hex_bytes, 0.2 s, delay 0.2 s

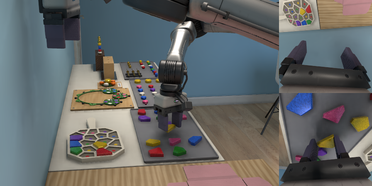R 97 454 1086, -1 100 0, -82 -1 -57, 44. L -170 134 819, 0 100 0, -14 0 -99, 94. Base. Camera 1345, 0 31 95, 100 0 0

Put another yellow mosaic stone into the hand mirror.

74AA3B7C880680457B99C800800800800800800000800800800
